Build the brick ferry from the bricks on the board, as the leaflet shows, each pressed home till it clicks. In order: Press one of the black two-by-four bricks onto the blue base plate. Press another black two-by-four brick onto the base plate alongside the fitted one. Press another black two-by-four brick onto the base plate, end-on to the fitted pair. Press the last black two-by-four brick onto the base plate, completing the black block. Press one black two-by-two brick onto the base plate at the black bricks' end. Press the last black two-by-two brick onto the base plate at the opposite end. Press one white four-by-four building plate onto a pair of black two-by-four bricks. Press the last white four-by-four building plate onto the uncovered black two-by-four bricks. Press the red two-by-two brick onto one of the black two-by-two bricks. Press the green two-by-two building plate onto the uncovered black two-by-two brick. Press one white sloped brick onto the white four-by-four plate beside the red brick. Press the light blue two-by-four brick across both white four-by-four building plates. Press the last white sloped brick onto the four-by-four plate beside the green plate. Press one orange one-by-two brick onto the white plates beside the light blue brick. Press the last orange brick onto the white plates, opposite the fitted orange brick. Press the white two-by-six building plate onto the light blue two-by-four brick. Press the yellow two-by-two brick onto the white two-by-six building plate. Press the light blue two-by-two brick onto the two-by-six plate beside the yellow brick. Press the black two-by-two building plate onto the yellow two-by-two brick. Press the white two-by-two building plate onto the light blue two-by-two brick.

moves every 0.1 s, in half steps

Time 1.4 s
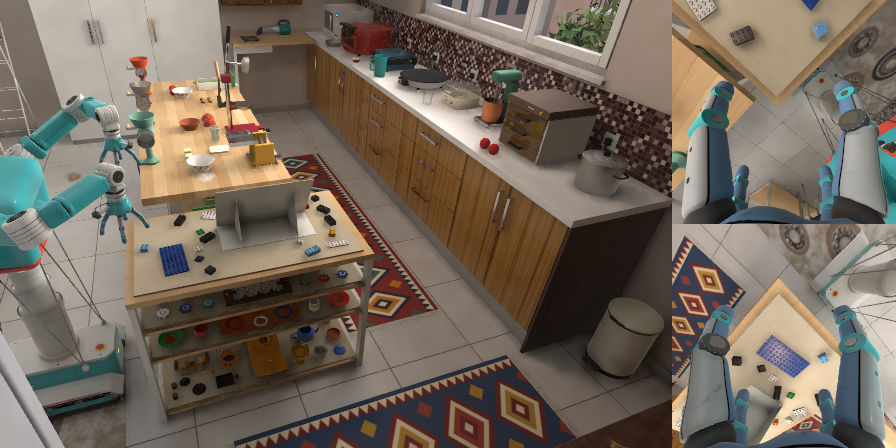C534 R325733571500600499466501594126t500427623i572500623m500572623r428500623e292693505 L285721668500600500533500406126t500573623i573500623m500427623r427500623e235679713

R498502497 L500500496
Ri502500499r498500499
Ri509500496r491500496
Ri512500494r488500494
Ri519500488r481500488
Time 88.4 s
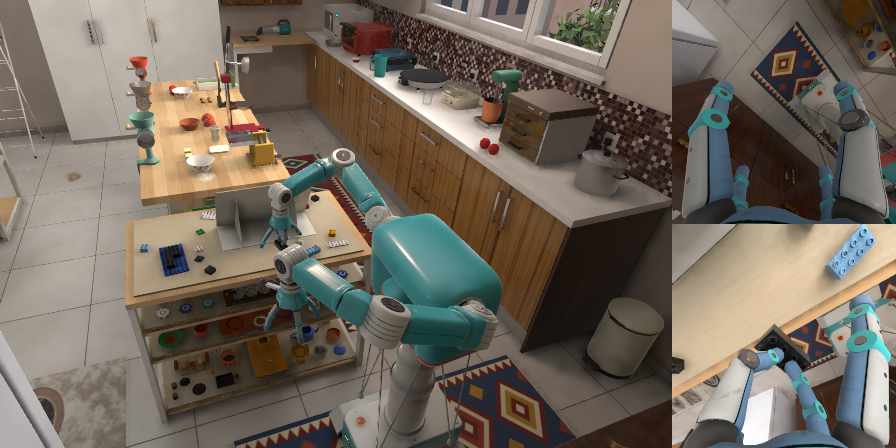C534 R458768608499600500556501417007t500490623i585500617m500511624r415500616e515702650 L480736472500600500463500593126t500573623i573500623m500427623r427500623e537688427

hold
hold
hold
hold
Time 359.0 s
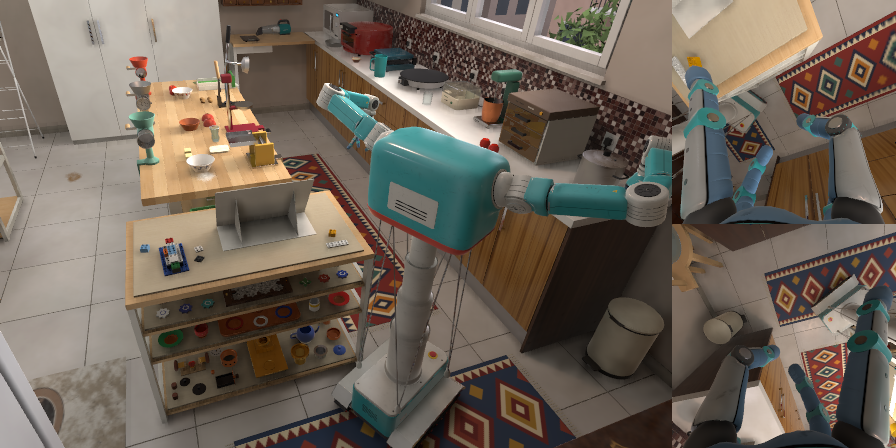C534 R751689561501600500423501563018t500485623i595500610m500516623r404500608e714652499 L543728748492599488438505579042t500528623i591500613m500472623r406500610e504652700

B555512569
B557515568
B559518558
B560521559
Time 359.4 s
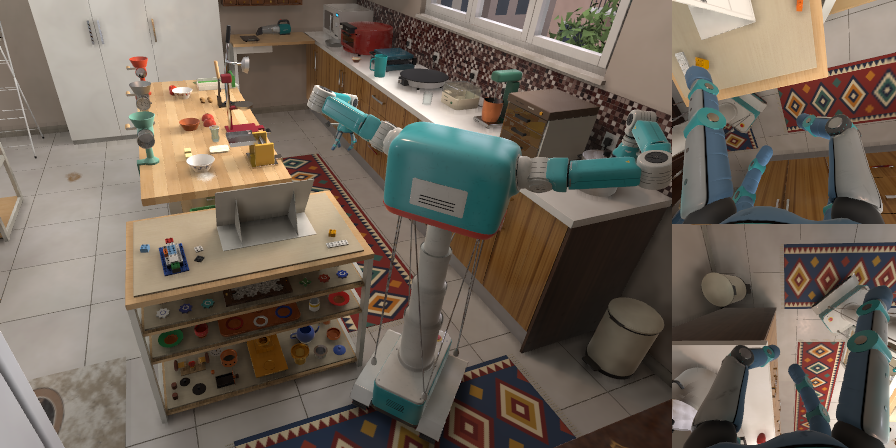C534 R771689626501600500408501539018t500485623i595500610m500516623r404500608e749650548 L519728748496599486419505559042t500528623i591500613m500472623r406500610e495651690

B559524565
B558526563
B557529554
B555532550
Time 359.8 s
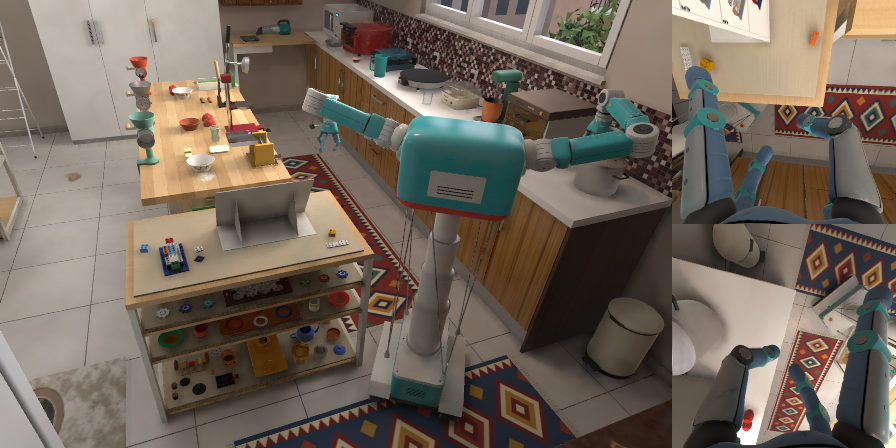C534 R774689686501600500401501516018t500485623i595500610m500516623r404500608e771650605 L500728743499599486407505537042t500528623i591500613m500472623r406500610e491651682

R502506496 L503500501 B552534550
R497502488 B549535548
R488494468 B547537548
R486488460 B538536551
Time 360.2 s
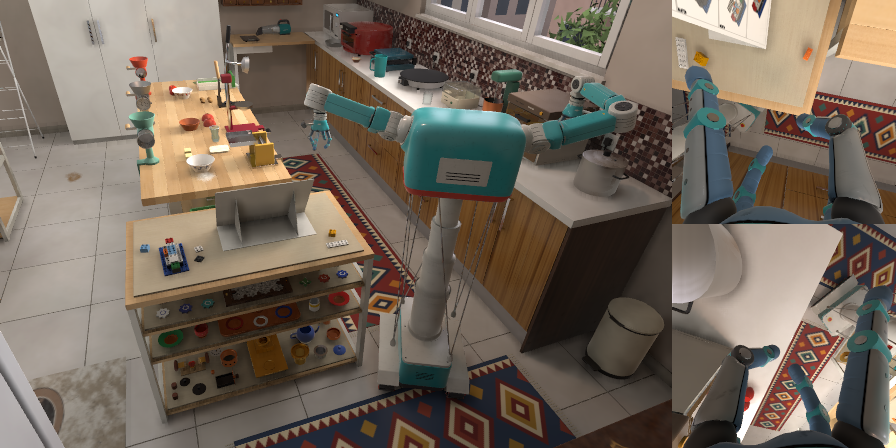C534 R767690732500600499400500501018t500485623i595500610m500516623r404500608e776645648 L489728748501599485403505523042t500528623i591500613m500472623r406500610e488649680

R498494464 B528535554
R511502475 B521535546
R513504495 B522539510
B518540505
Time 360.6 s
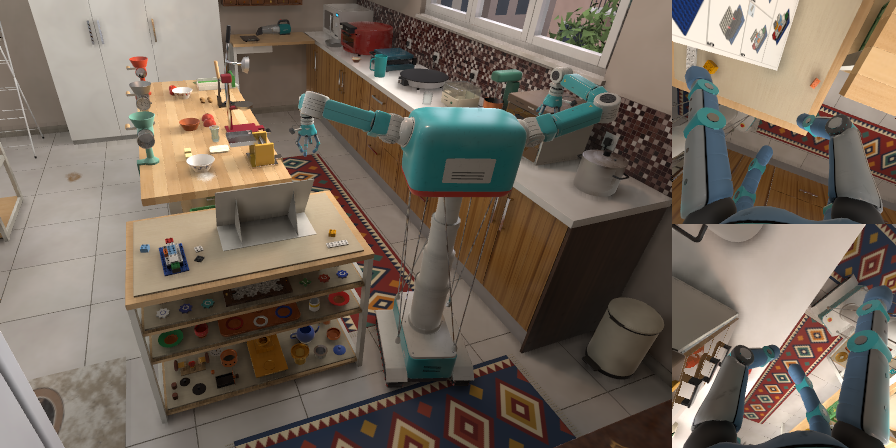C534 R756690760501600500401501486018t500485623i595500610m500516623r404500608e776647686 L477728734504599486400505508042t500528623i591500613m500472623r406500610e487651673

L501504522 B513540507
R503494489 B508542495
L504492486
R499498498
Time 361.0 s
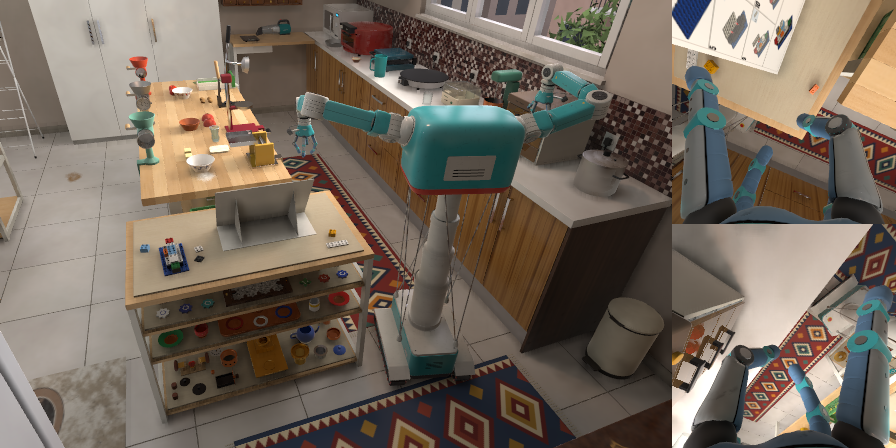C534 R752690768500600501402501482018t500485623i595500610m500516623r404500608e776650701 L475728732504599487400505504042t500528623i591500613m500472623r406500610e486652672

R499502510
hold
hold
hold
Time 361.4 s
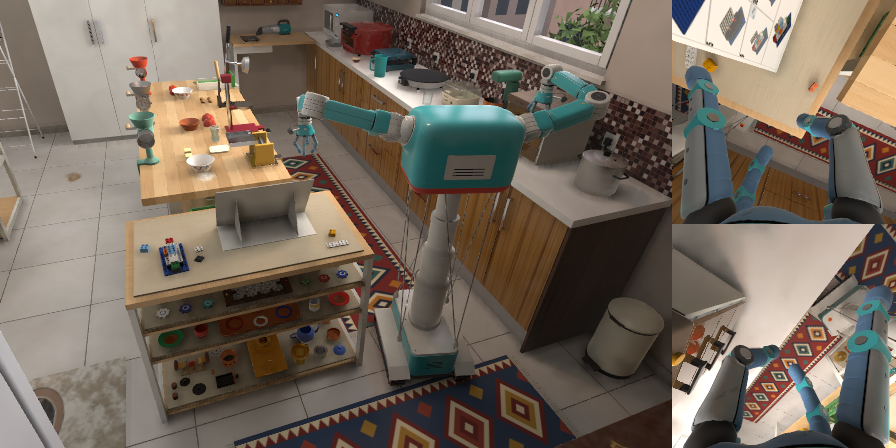C534 R753690770500600500402500482018t500485623i595500610m500516623r404500608e776651702 L475728733504599486400505504042t500528623i591500613m500472623r406500610e486652672

hold
L497500499
hold
R503500498
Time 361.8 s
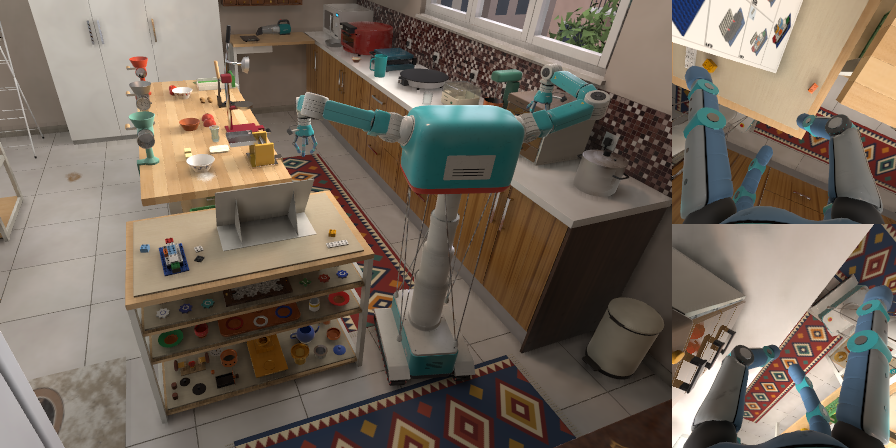C534 R753690770500600500402500482018t500485623i595500610m500516623r404500608e776651702 L475728733504599486400505504042t500528623i591500613m500472623r406500610e486652672

L500500496 B500500500
L495510496
L494526501503498501500
L487552505505496501500
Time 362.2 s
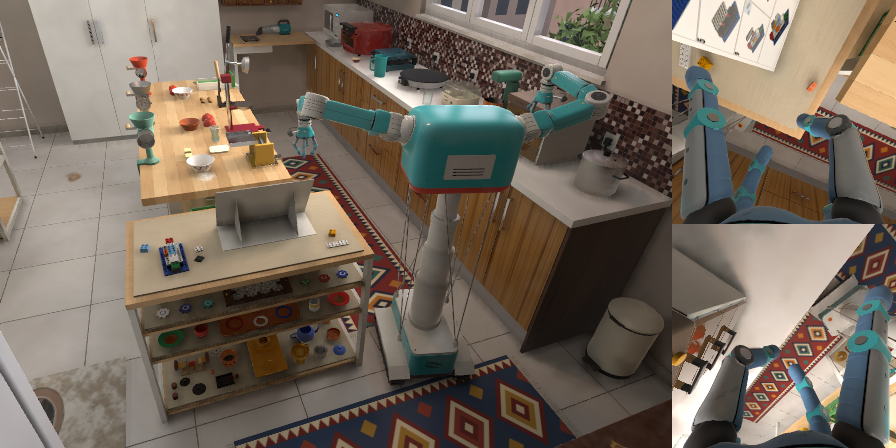C534 R753690771500600500402500482018t500485623i595500610m500516623r404500608e776651702 L475732735504599487400504503042t500528623i591500613m500472623r406500610e486653674

L479574500505496501500
R494494494 L475584501505496501500
L474586503505496501500
R499498498 L477584509505496501500
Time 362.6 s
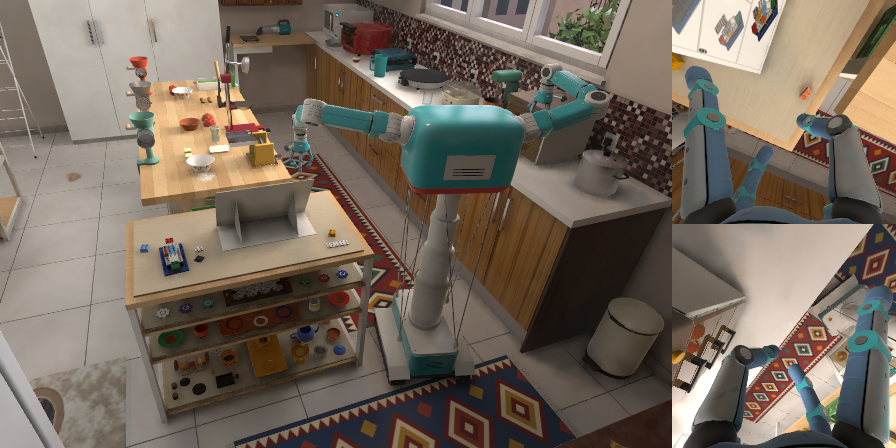C534 R752690770500600500402501482018t500485623i595500610m500516623r404500608e776651702 L469750736504600491400504500042t500528623i591500613m500472623r406500610e485661678

L477584509505494504500
L476584507505494504500
L476582507506496503500
L477582509505496501500
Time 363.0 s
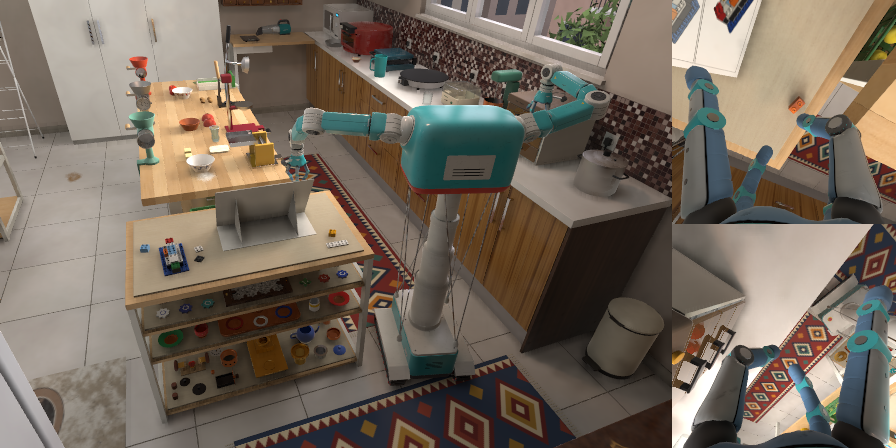C534 R752690770500600500402500482018t500485623i595500610m500516623r404500608e776651702 L464769738502600495400502496042t500528623i591500613m500472623r406500610e486672684

L477580509505496501500
L481568507506496503500
L484552505506496503500
L488532503504496502500
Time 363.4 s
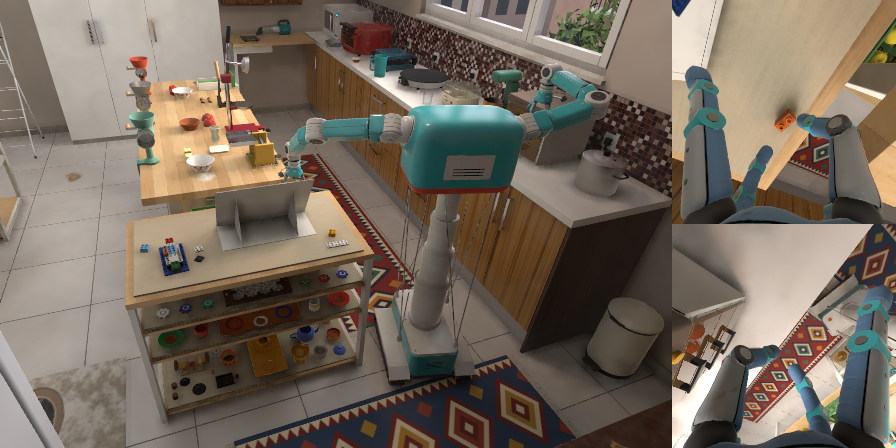C534 R752690770500600500402500482018t500485623i595500610m500516623r404500608e776651702 L460783740501600499400501493042t500528623i591500613m500472623r406500610e489685689

L492518502
L497508499
L501502497503500501500
hold
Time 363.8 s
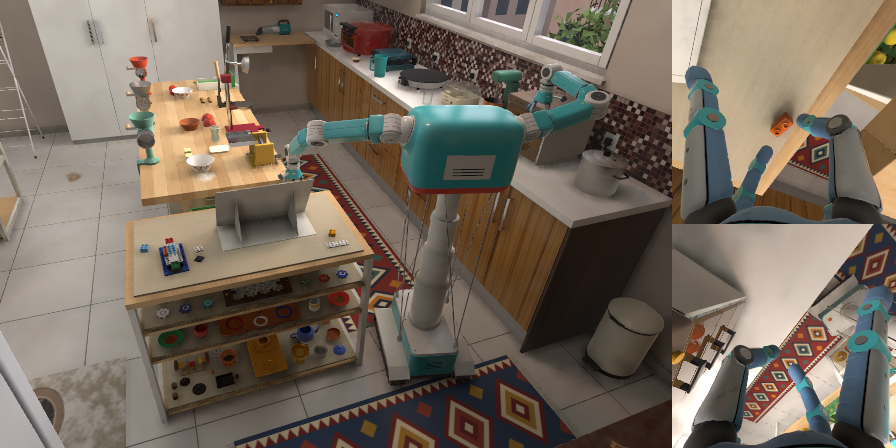C534 R752690770500600500402500482018t500485623i595500610m500516623r404500608e776651702 L460785740500600500400500492042t500528623i591500613m500472623r406500610e490688690

hold
hold
hold
L497496499
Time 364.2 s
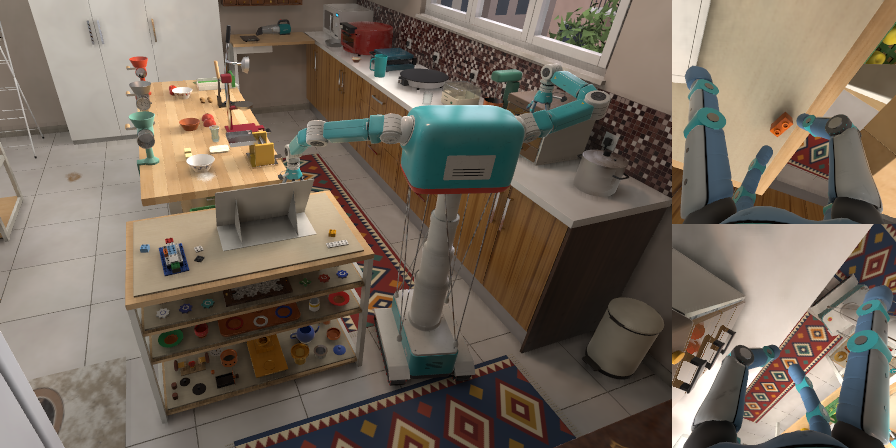C534 R752690770500600500402500482018t500485623i595500610m500516623r404500608e776651702 L460785740500600500400500492042t500528623i591500613m500472623r406500610e489688690

L496494500
hold
hold
hold
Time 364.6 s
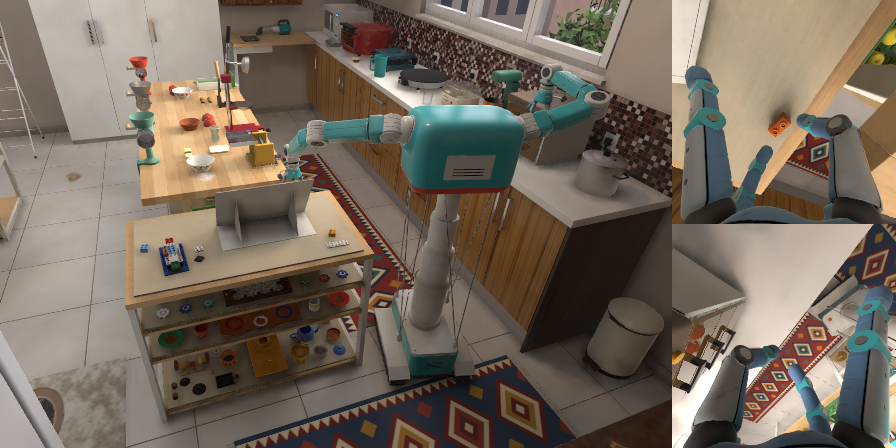C534 R752690770500600500402500482018t500485623i595500610m500516623r404500608e776651702 L459785741500600500400500492042t500528623i591500613m500472623r406500610e490688690

L504502500
L507508500
L511516503
L514524504
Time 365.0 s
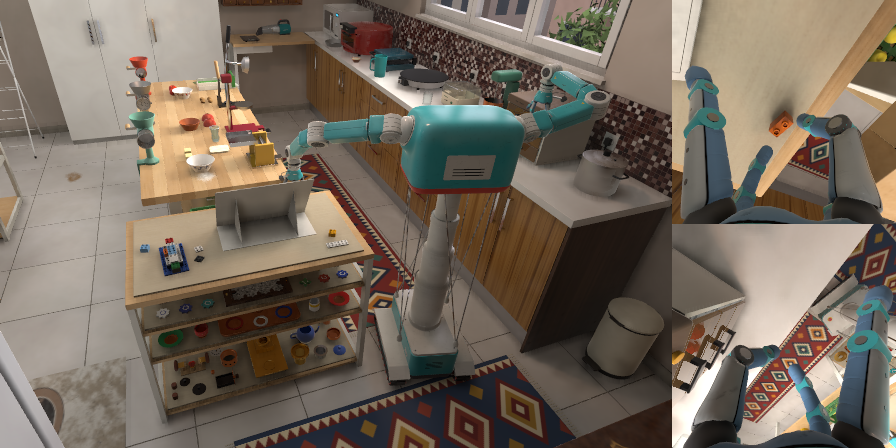C534 R752690770500600500402500482018t500485623i595500610m500516623r404500608e776651702 L461788742500600500400500492042t500528623i591500613m500472623r406500610e490689691

L511526503
L507524500
L504520500
L502514499
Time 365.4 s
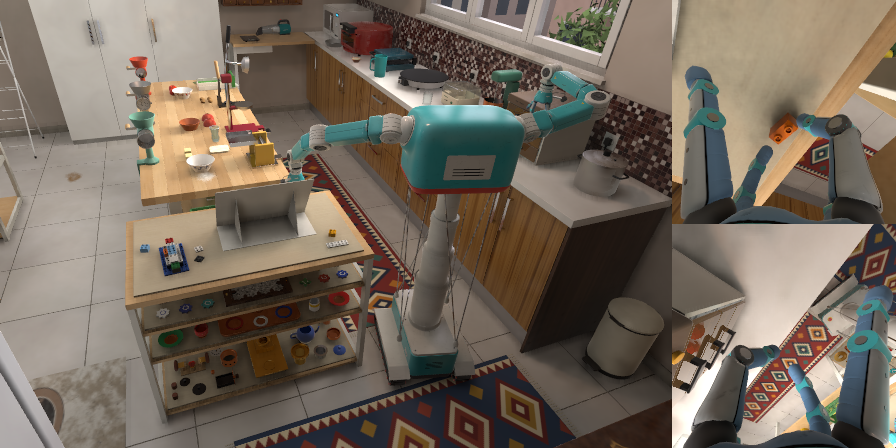C534 R752690770500600500402500482018t500485623i595500610m500516623r404500608e776651702 L462793742500600500400500492042t500528623i591500613m500472623r406500610e492694693

L501508497
L501504497
hold
hold
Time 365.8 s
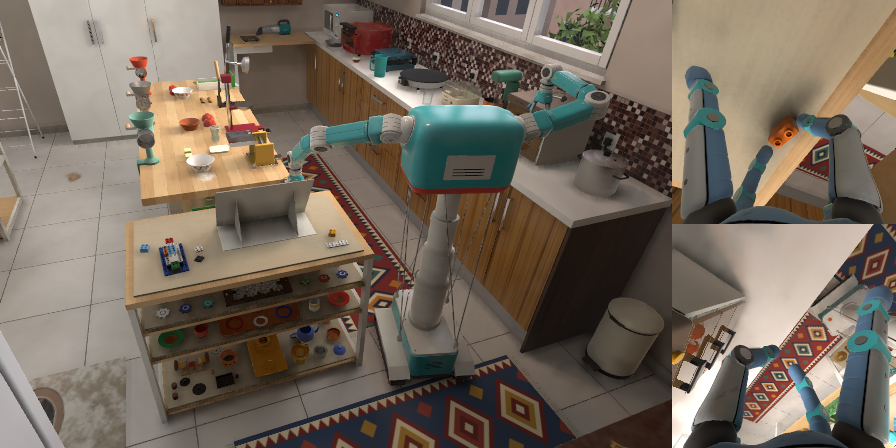C534 R752690770500600500402500482018t500485623i595500610m500516623r404500608e776651702 L462794742500600500400500492042t500528623i591500613m500472623r406500610e493695694

Lt500496500i506500495m500504500r498500498
Lt500489500m500511500
Lt500494498i504500496m500509497r499500499
Lt500498500i502500498m500503500r498500498
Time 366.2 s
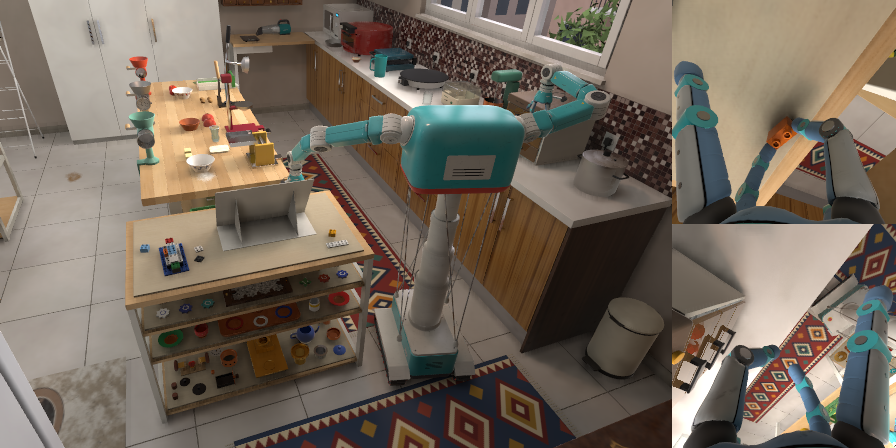C534 R752690770500600500402500482018t500485623i595500610m500516623r404500608e776651702 L462794742500600500400500492029t500521623i595500610m500478623r406500611e493695694

Lt500495498m500507497
Lt500484493i497500502m500519491r499500499
Lt500477487i495500504m500530481r502500502
Lt500476486i495500504m500533479r504500503
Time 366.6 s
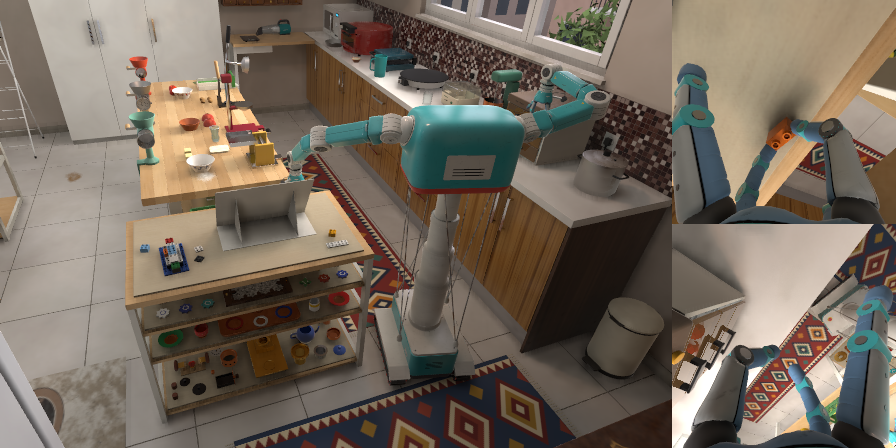C534 R752690770500600500402500482018t500485623i595500610m500516623r404500608e776651702 L462794742500600500400500492025t500519622i592500612m500480622r408500613e493695694

Li495500504r505500504
Lt500478487i495500504r505500504
L501498497i494500504m500532479r505500503
Li494500504r503500502
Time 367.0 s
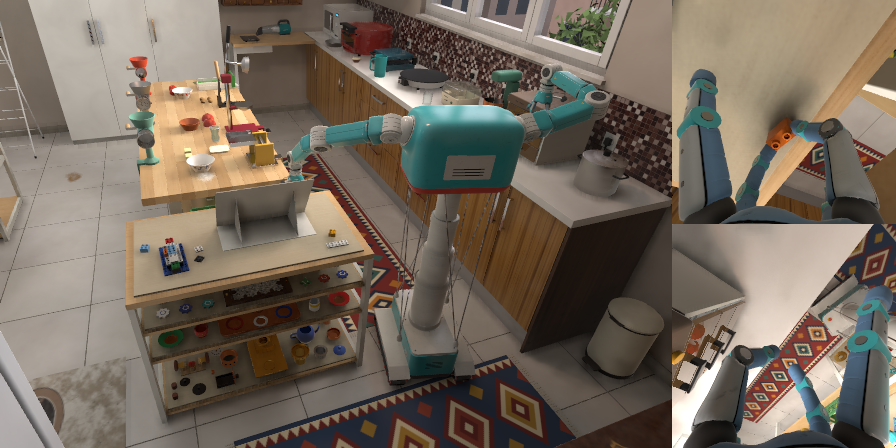C534 R752690770500600500402500482018t500485623i595500610m500516623r404500608e776651702 L462794742500600500400500492025t500518622i586500616m500480622r415500617e493695694

Li494500504r502500501
Li494500503r504500502
Li495500503
L499494498500502500500i496500502r504500502
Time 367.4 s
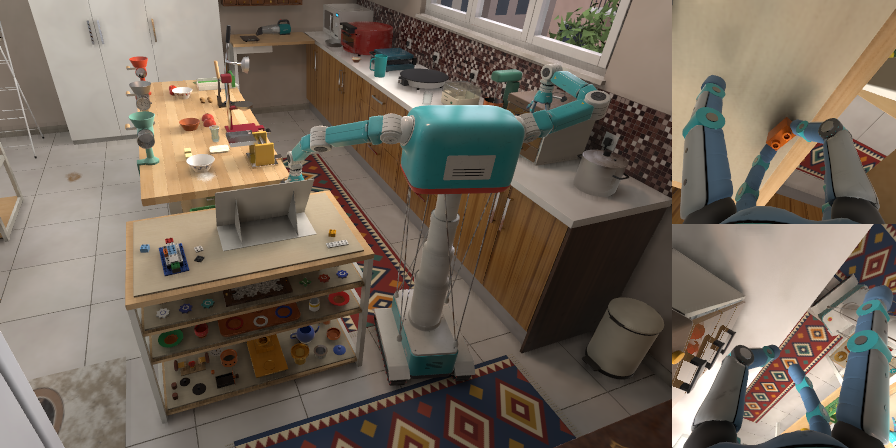C534 R752690770500600500402500482018t500485623i595500610m500516623r404500608e776651702 L462794742500600500400500492025t500518622i580500620m500480622r419500619e493695694

L499488498498506501500i496500502r504500502
L499476494498512501500
L498462485500516500500r504500502
L491446473500518500500
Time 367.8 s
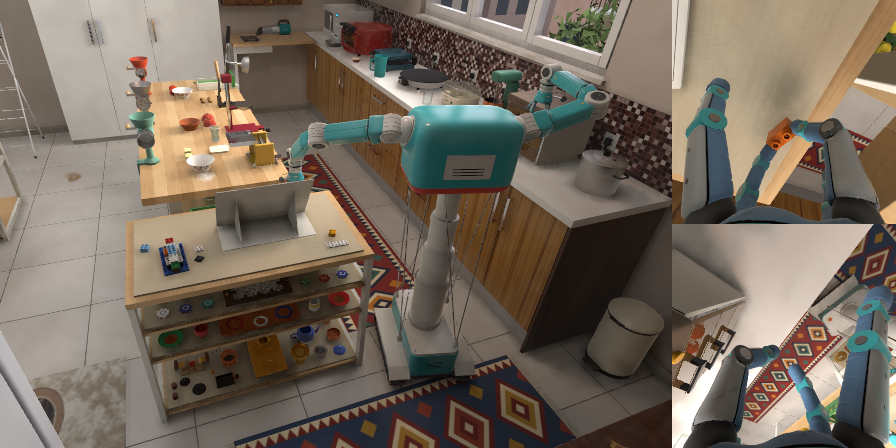C534 R752690770500600500402500482018t500485623i595500610m500516623r404500608e776651702 L461789740500600500400500502025t500518622i577500622m500480622r422500621e491691692

L487434457499520498500
L482424441499520498500
L478422430500520500500
L477422425500520500500
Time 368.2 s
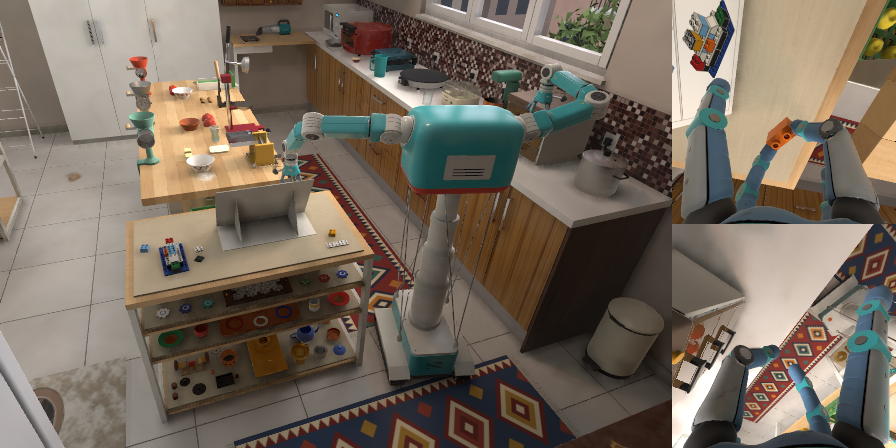C534 R752690770500600500402500482018t500485623i595500610m500516623r404500608e776651702 L457773727499600499401499517025t500518622i576500622m500480622r424500622e485676680

L476422424499520498500
L476422424499520498500
L476422424500520500500
L477422425500520500500
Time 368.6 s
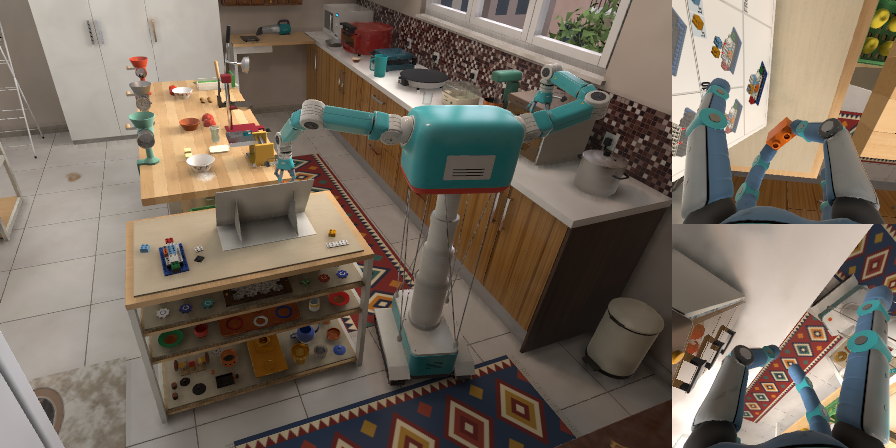C534 R752690770501600500402500482018t500485623i595500610m500516623r404500608e776651702 L452757711499600499405499532025t500518622i576500622m500480622r424500622e485659667

L476422424499520498500
L476422424499520498500
L476422424500520500500
L476422424500520500500
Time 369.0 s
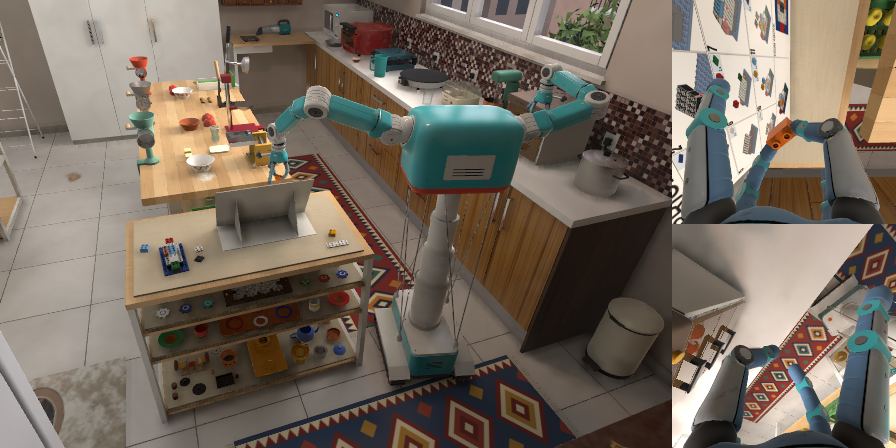C534 R752690770500600500402500482018t500485623i595500610m500516623r404500608e776651702 L446740695499600499411499545025t500518622i576500622m500480622r424500622e490644659

L476424424499520498500e525454467
L477424428499518498500
L479424436500514500500
L483434447
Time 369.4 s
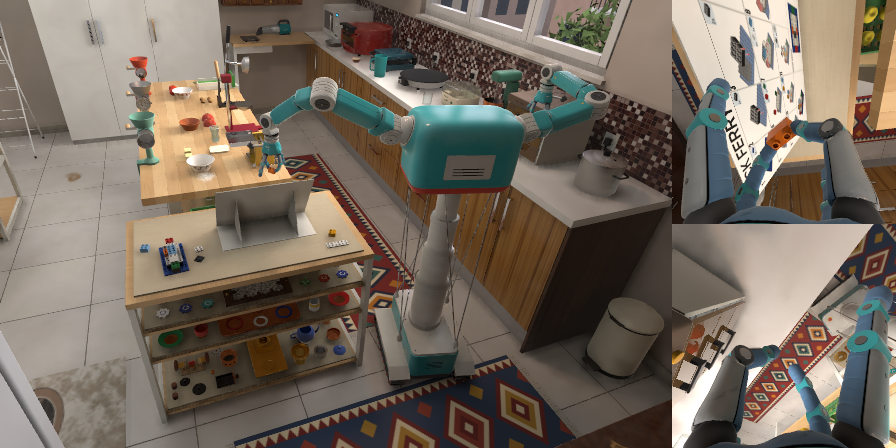C534 R752690770500600500402500482018t500485623i595500610m500516623r404500608e776651702 L441724681498600499417499555025t500518622i576500622m500480622r424500622e496634652

L490454467
L496474481
L498490492
hold
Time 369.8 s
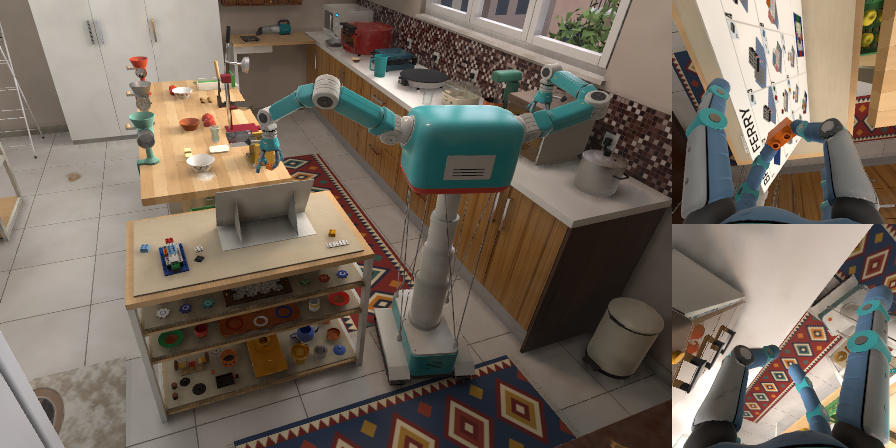C534 R752690770500600500402500482018t500485623i595500610m500516623r404500608e776651702 L440719678499600499417500555025t500518622i576500622m500480622r424500622e498631649

L498498497500502500500
hold
L501500497500500500500
R501498495 L503500501 B499500499
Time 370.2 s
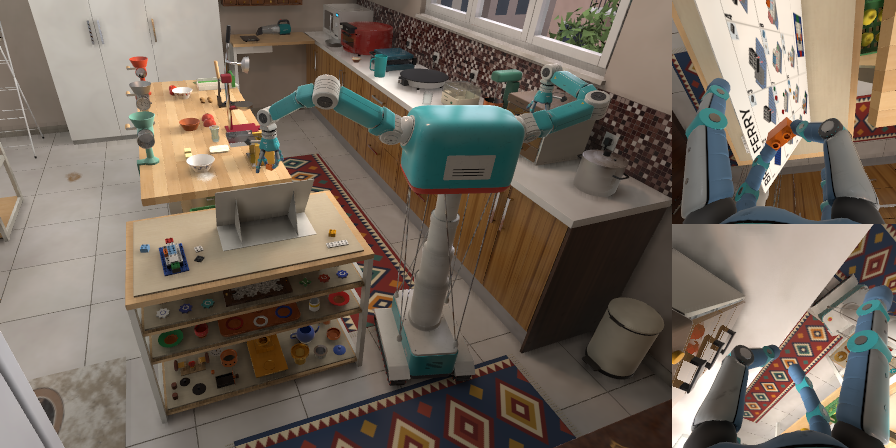C534 R752690770500600500402500482018t500485623i595500610m500516623r404500608e776651702 L440720678499600498417500556025t500518622i576500622m500480622r424500622e498631649

B495500495
B489501487
B482501476
R506494487 L500496493 B476500472
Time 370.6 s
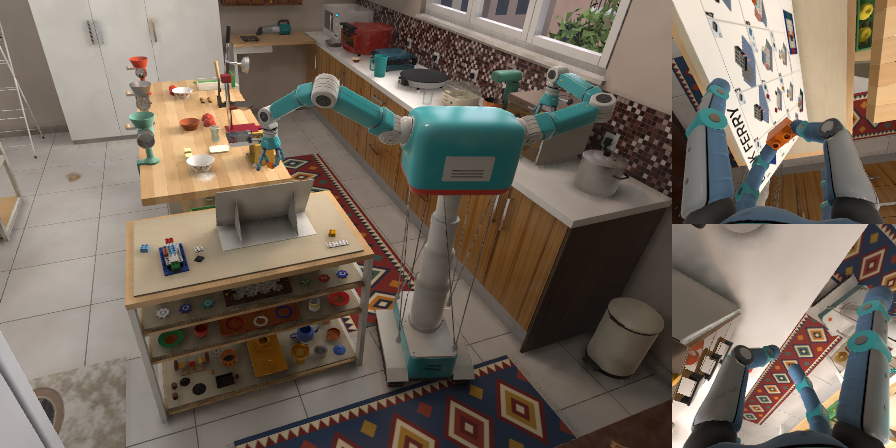C534 R757690759500600500401500487018t500485623i595500610m500516623r404500608e777650691 L441720683499600498420500560025t500518622i576500622m500480622r424500622e497631651

R505496488 L500496493 B470499469
R502498492 B465498459
L502498499 B461497449
B456497439
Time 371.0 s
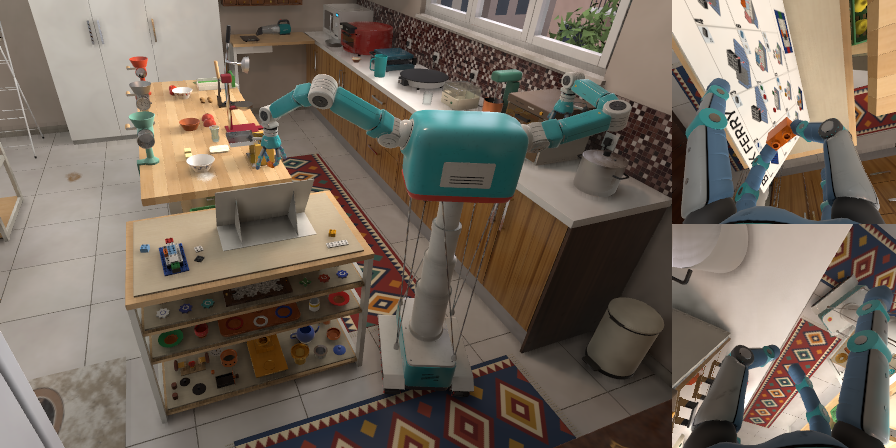C534 R763689733501600500400501496018t500485623i595500610m500516623r404500608e778649664 L441721686499600498426500567025t500518622i576500622m500480622r424500622e496630648

R512504489 L511496496500502500500 B449498424
R523504464 B445498417
R510496450 L500494468 B440499403
R498492457 L490508483 B438500385
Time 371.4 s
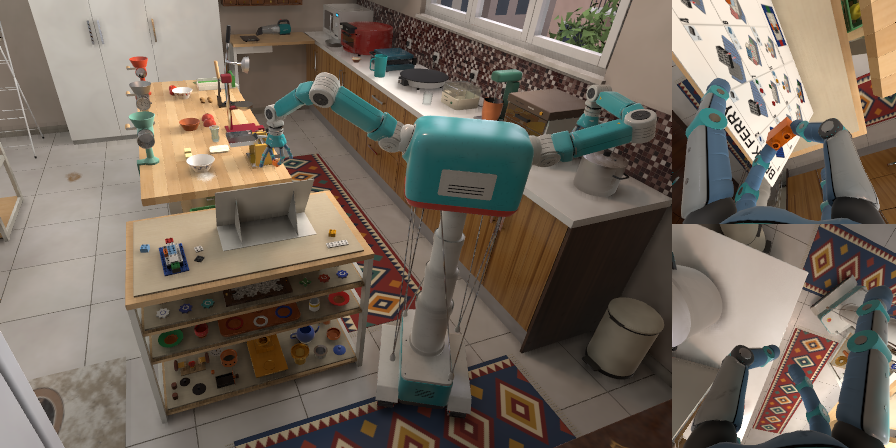C534 R771689684501600499401501511018t500485623i595500610m500516623r404500608e773642615 L446719687498600499437500578025t500518622i576500622m500480622r424500622e495629639

R505498469502502499500 L497504495 B442505376
B440501388
R543540535 B433507377
B419516364
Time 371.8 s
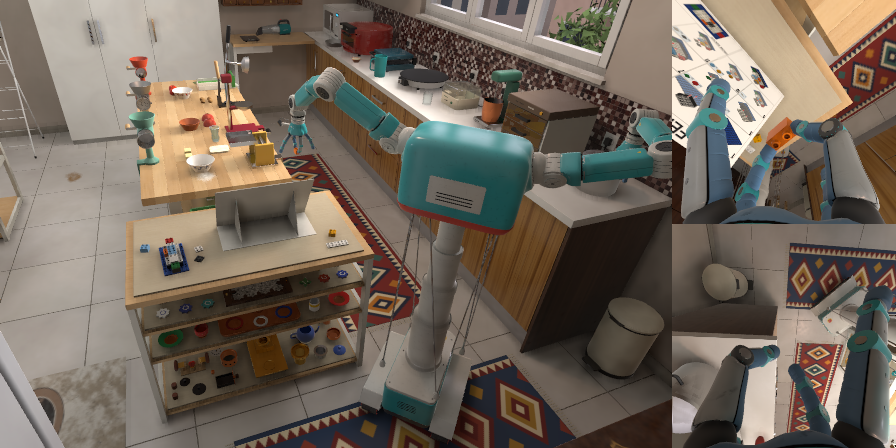C534 R780694623498600497408499540018t500484623i595500610m500516623r404500608e759646554 L471719722497600498463501593025t500518622i576500622m500480622r424500622e497628654

B422505398
B427495403
B430494395
B429498383
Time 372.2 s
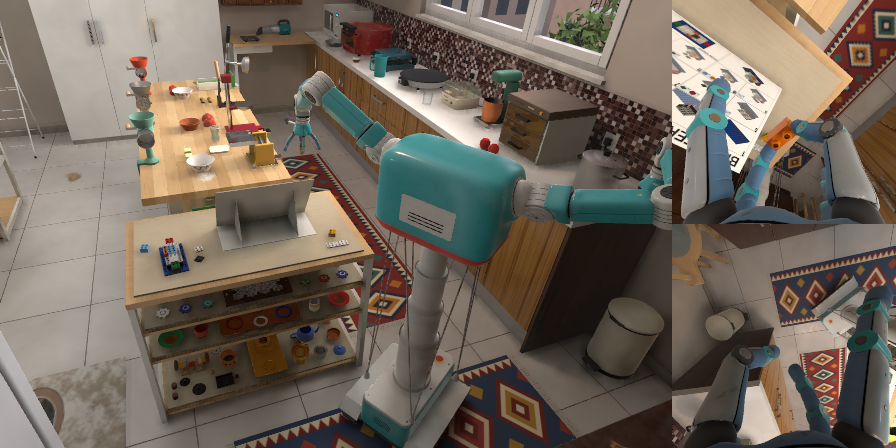C534 R758690547501600501421500561018t500484623i595500610m500516623r404500608e727647498 L480716717498600502485498599025t500518622i576500622m500480622r424500622e495629657

R519518553 B430503396
R474482531 B432506411
R457474486 L455508478 B436503411
B438505399
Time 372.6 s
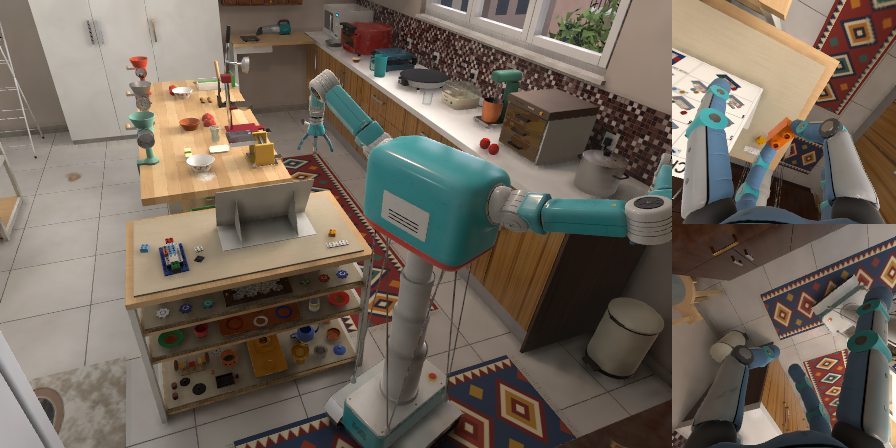C534 R735687516501600498431502573018t500485623i595500610m500516623r404500608e689644456 L488721726498600499502501600025t500518622i576500622m500480622r424500622e495629657

R507526436 B430509387
R492514470 L504500495 B425513386
R456488491 B437507414
L474518515 B452499446
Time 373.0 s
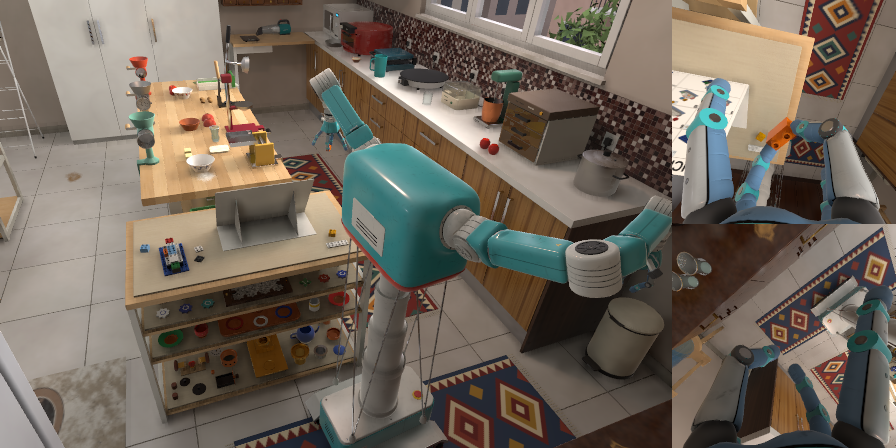C534 R688687460503600499451502587018t500485623i595500610m500516623r404500608e637642422 L500718726500600502525498597025t500518622i576500622m500480622r424500622e499629664

R538520517 B462498439
R572532528 B470501446
R561518541 L547514526 B477504459
R517496525500498500500 L504512511 B481506474
